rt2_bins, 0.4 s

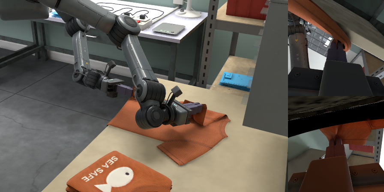R 527 -565 819, 95 28 -14, -28 96 0, 3. L 365 -316 775, 57 -82 5, 80 55 -26, 3. Base. Camera 25 -1396 1366, 30 83 -47, 95 -32 4

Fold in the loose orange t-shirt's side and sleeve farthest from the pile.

0 128 127 126 128 129 129 248 127 128 127 131 123 128 248 128 128 128
